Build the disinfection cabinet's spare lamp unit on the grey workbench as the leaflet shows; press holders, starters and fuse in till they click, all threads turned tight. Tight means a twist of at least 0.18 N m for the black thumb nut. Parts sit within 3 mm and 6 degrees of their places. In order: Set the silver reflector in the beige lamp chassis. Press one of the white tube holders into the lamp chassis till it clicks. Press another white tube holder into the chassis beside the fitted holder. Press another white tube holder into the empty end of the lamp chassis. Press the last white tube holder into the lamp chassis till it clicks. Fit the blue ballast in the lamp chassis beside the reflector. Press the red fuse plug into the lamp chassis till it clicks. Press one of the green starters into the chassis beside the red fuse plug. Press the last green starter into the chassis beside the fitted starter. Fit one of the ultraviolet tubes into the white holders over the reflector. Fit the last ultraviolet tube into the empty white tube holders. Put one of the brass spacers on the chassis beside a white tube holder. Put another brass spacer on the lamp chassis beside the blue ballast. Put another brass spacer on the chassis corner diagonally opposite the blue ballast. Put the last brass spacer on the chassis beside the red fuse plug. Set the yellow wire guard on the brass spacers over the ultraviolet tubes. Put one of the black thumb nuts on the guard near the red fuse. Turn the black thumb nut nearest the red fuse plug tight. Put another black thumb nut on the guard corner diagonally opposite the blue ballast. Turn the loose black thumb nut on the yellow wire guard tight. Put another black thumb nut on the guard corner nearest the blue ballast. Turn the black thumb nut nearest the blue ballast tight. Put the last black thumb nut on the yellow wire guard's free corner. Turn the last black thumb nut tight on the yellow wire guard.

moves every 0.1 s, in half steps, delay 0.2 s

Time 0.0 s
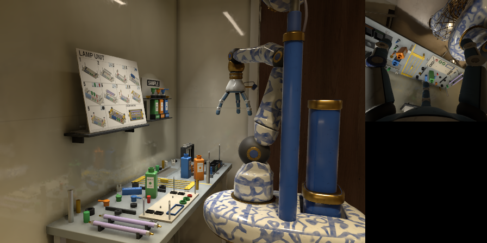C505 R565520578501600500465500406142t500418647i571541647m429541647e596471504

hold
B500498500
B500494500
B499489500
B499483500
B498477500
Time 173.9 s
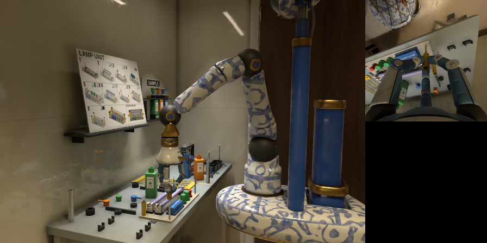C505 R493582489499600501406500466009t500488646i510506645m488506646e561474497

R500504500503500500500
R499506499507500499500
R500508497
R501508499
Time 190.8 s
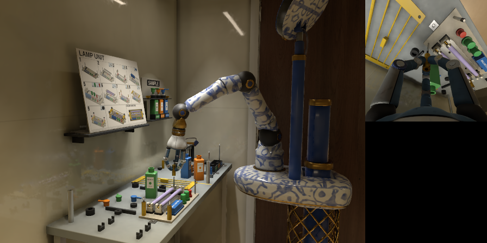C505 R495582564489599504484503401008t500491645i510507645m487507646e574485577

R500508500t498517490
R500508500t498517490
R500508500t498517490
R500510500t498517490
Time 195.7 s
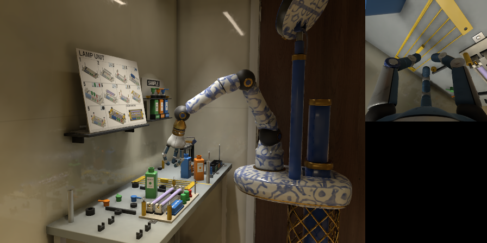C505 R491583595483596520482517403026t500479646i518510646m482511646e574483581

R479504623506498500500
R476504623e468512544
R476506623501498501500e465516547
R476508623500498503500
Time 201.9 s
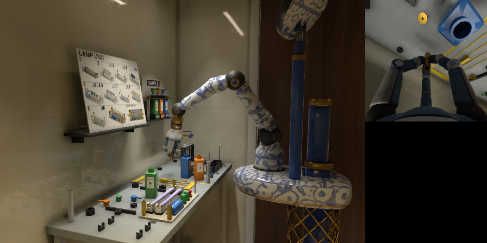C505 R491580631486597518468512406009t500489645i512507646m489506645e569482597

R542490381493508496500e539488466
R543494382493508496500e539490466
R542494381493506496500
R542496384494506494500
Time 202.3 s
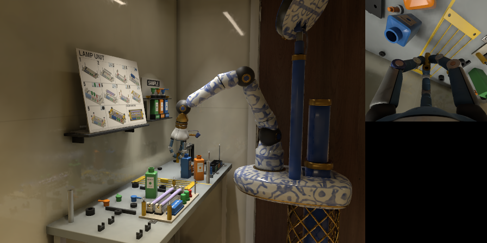C505 R499577606490598514463509408009t500489645i512507646m489506645e578478590

R543496382494508494500
R542498384496508496500i475483480m523490484
R542500387496506496500
R538506399496504496500
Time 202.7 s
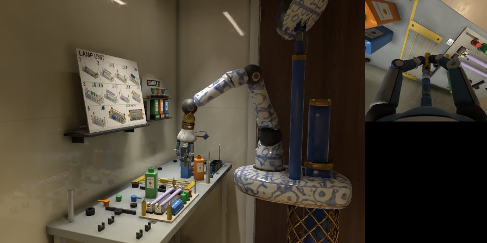C505 R508577581493599511458507410009t500489645i512507646m489506645e585477584

R532512416496504496500e510510467
R522522443497504497500
R511530469
R503522489t501517490i473485480m521488485
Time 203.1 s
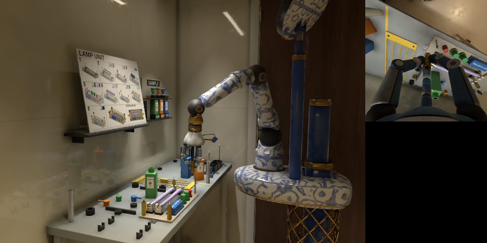C505 R516578560496600509454506411009t500489645i513506646m490507645e588478577

R501508499499500499500
hold
hold
R499502501497500497500
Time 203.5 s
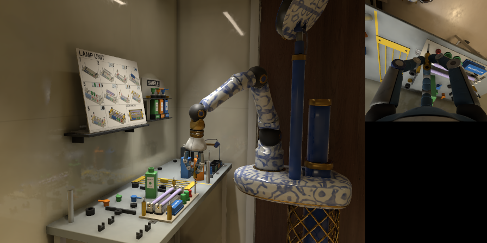C505 R518582555497600509453506412009t500489645i513506646m491507645e587480574

R499504501496500493500
R499506501
R499508501
R500508500t501517490i472486479m521488486
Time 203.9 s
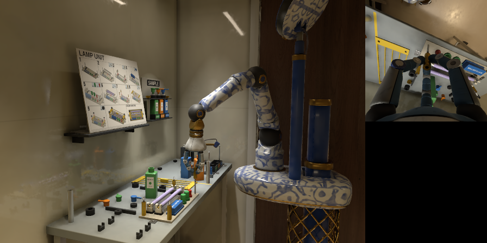C505 R518583555499600507454506412009t500489645i513506646m490507645e586480575

R500508500t501517490
R500506500t501517490
Rt501517491i472485479
Rt501517490
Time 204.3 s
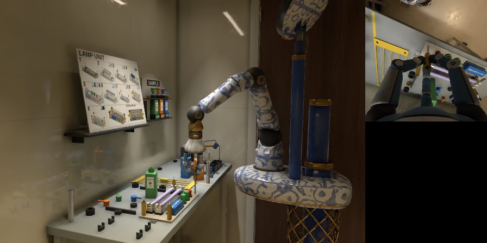C505 R518585555500600507454506412009t500489645i512507646m490507645e585481574

Rt501517490i472484478
R500500500t502517490
R500508500t502517490
R500516500t502517490i472485478
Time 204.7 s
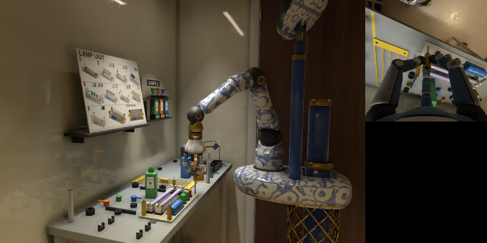C505 R518585555500600507454506412009t500489645i512507646m490507645e585481574

R500524500t502517490
R500530500t502517490
R500538500t502517490
R500538500t502517490
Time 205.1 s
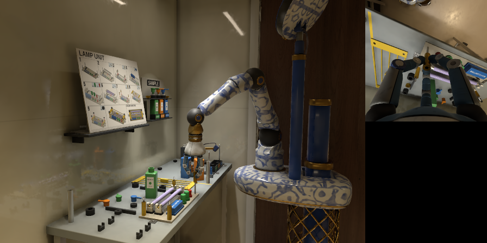C505 R518588555500600506454506412009t500489645i512507646m490507645e583482573

R500536500t502517490
R500532500t502517490m521489486
R500524500t502517490
R500518500t502517490
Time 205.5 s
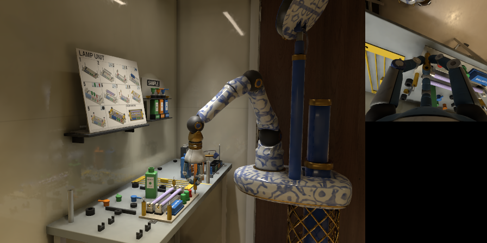C505 R518596555500600507454506412009t500489645i512507646m490507645e580485571

R500510500t502517490
Rt502517490
Rt502517490
Rt502517490
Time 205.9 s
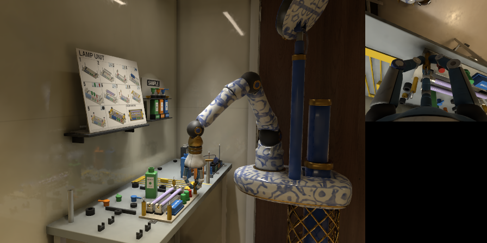C505 R518600556500600507454506412009t500489645i512507646m490506645e579486570

Rt501513493i478488485m516492490
Rt500504498i492496496m506497497
Rt500499500i501500500m499500500
Rt500499500i501501500m499501500
Rt500498500i501501500m499501500
Rt500498500i501501500m498501500
Rt500494500i504502499m495503500
Rt500494500m495503500
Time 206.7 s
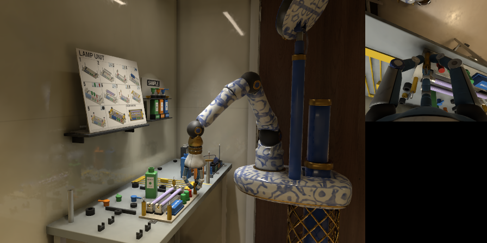C505 R518600555500600507454506412014t500487646i515509647m488508645e579486570

Rt500495500i503502500m496502501
hold
Rt500498501
R500496500
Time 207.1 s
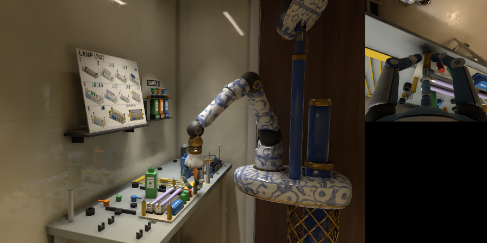C505 R518600555500600507454506412025t500480646i518511646m483510646e579486570

R500492500
R500484500e510496499
R500474500
R500458500500506500500
R500444497501514501500
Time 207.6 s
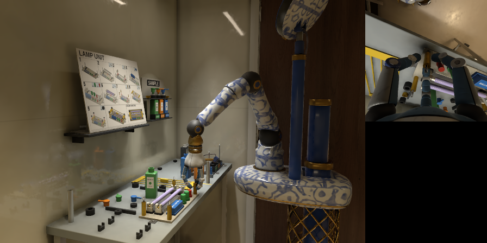C505 R518599555500600507454506412026t500479647i518511646m482510646e580486570

R496436496503534506500
R489436500504554507500
R476452518504570507500
R461474540503576506500e491512486
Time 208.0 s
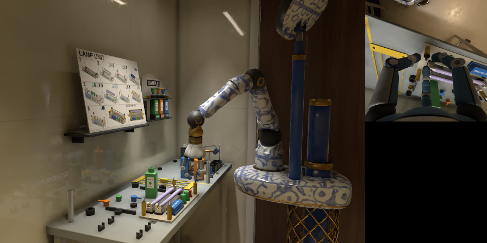C505 R517588555499600507443505418026t500479647i518511646m482510646e584483572

R448498561501580504500e472522483
R441512574500578503500e456530487
R437522581500578503500
R435526582499578504500
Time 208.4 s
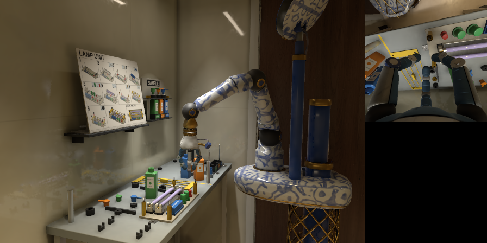C505 R510581562499600510409503459026t500479647i518511646m482510646e583484570

R435528582497580506500
R437528581494578506500
R438526577494578506500
R441526571494574506500
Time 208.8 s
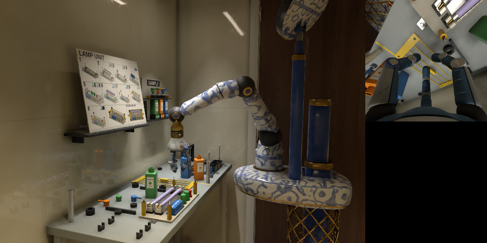C505 R497587579502600508401501515026t500479647i518511646m482510646e570492569

R448528564494566506500e449542517
R458530554494554506500
R472534534496536504500
R484534518497520503500
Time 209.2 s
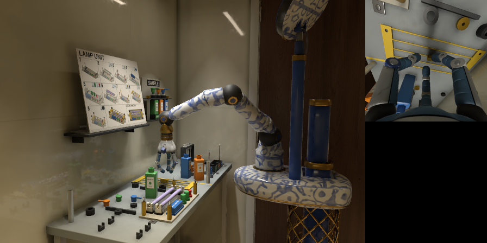C505 R484592594502600503423499564026t500479647i518511646m482510646e558501574

R494522506
hold
R500500500501500501500
hold
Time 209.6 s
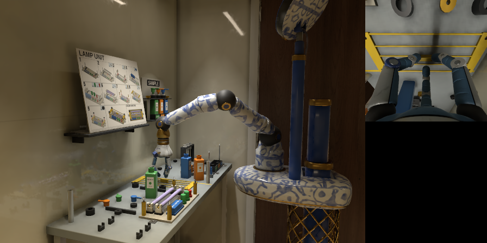C505 R480599599501600501436500577026t500479647i518511646m482510646e552506576

R500500500500500500500
Rt500498499i502501500m497501500
Rt500493499i506503500m494504500
Rt500494500
hold
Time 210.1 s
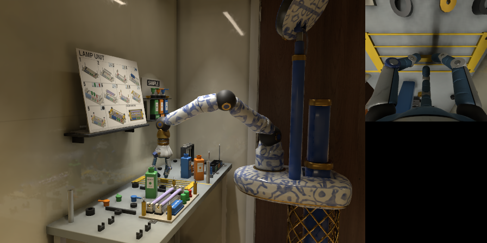C505 R480599599500600501436499577027t500478647i518511646m482511646e552506575

Rm498501500
Rt500499500
R500502500
R503514500
R503528500
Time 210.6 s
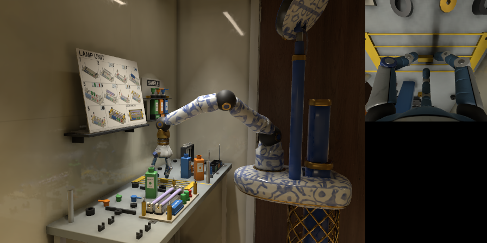C505 R480599599500600501436499577039t500472647i524514646m476514646e552506575

R501532501
R501526501
R501514501
hold
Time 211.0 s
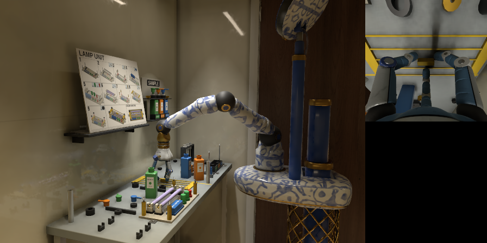C505 R480604599500600501436499577040t500472647i524514646m476514646e551508575

R500500500
hold
Rt500503500i498499500m502499500
Rt500505500i496498500m504498500
Rt500505500
Rt500505500i496498500m504497500
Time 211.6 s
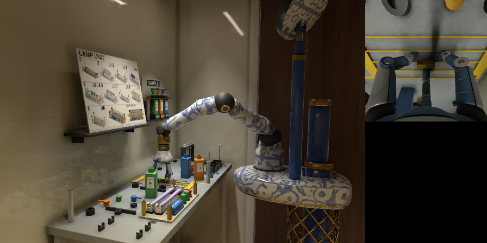C505 R481606599500600501436499577039t500472647i524514646m476514646e551509575

Rt500505500i496497500m504497500
Rt500505500i496497500m504497500
Rt500505500i496497500m504498500
Rt500505500i496498500m500501500
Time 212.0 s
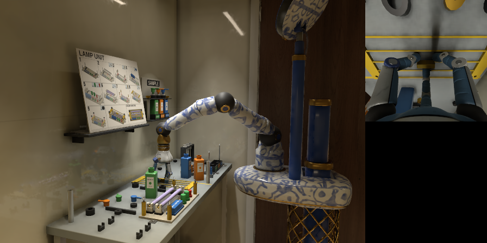C505 R481606599500600501436499577028t500479647i519511647m481511646e551509575

Rt500505500i496498500m499501500
Rt500505500i496498500
Rt500505500i496498500m499500500
Rt500505500i495498500
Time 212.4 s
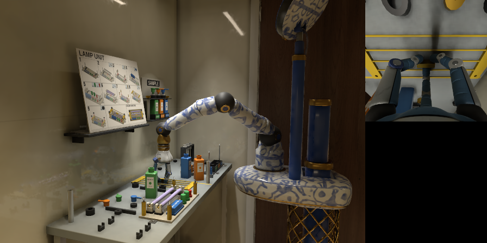C505 R481606599500600501436499577019t500485647i515508647m482511647e551509575

Rt500499500i495497500
Ri495497500
Ri495497500
Ri495497500
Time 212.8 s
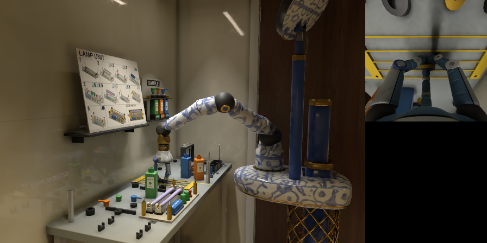C505 R481606599500600501436499577013t500489647i510506647m481511647e551509575

Rt500506498i493496496m507496497
Rt500516492i482490486m520489489
Rt500524485i473485475m530483480
Rt500523484i471485473m531483477
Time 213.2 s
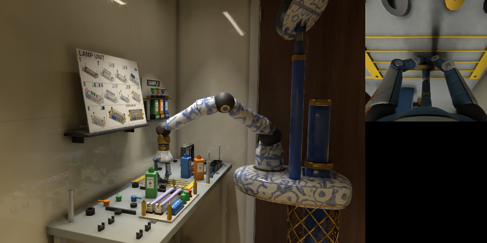C505 R481606599500600501436499577011t500488647i506503647m481511647e551509575

Rt500522485
R500496500m530483478
R500492500
R500486500
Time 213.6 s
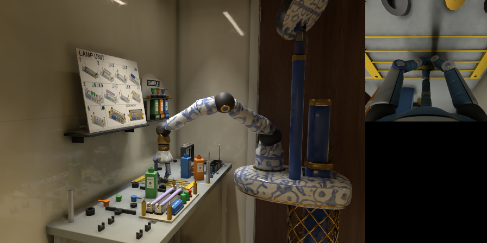C505 R481606599500600501436499577005t500492644i505501645m484509645e551509575

R501480501
R501476501
R500476500
R500484500
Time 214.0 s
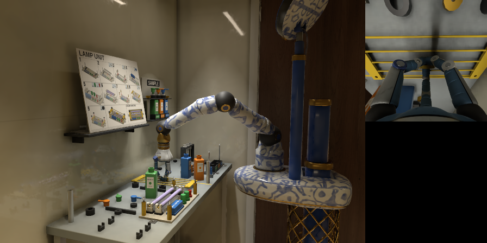C505 R481603599500600501436499577005t500492644i505501645m484509645e552508575

R500492500
hold
hold
R501480496500498500500
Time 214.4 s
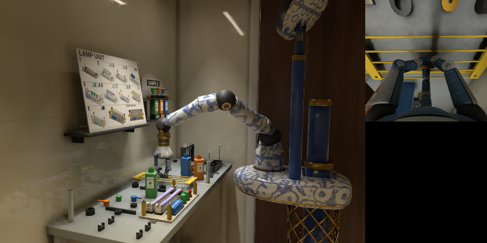C505 R481600599500600501436499577005t500492644i505501645m484509645e552506576

R504458487500494503500e517482491
R510440467500484506500
R514434446500476506500
R518426428501466507500
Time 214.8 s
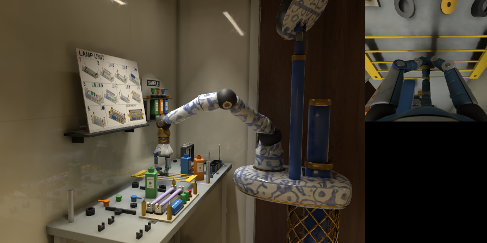C505 R481596598499600501435499576005t500492644i505501645m484509645e554504575

R522424415503458508500
R525426404503452508500
R525434398501446507500
R524450391503438503500e541482481
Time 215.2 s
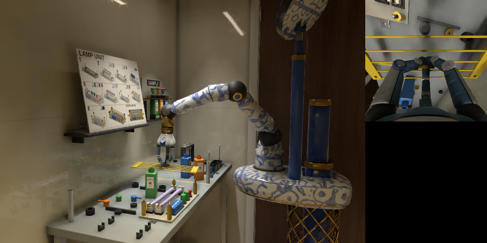C505 R484581584493600501419494558005t500492644i505501645m484509645e565495572

R525466387504432501500e527496479
R524486380504426499500e513508476
R522504381504422496500
R519524387506420494500
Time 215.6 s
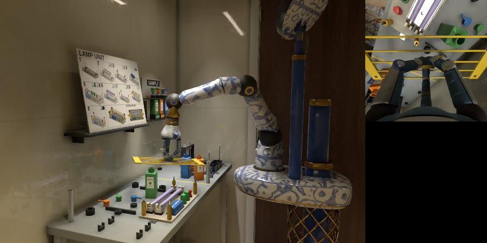C505 R489571561490600500402490518005t500492644i505501645m484509645e575490568

R518538391506422491500
R517544407504432493500
R511548426503444494500
R508548455501466496500
